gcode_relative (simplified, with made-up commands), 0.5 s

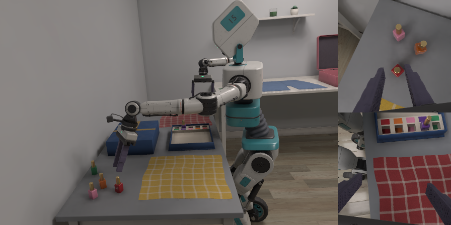R 339 -245 176, 0 39 -92, 100 0 0, 128. L 509 706 123, 27 28 -92, 71 -70 -1, 40. Base. Camera -50 1553 648, 33 -90 -29, -94 -32 -8

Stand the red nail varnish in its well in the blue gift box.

T2 G91 G1 X8.7 Y1.5 Z-44.6
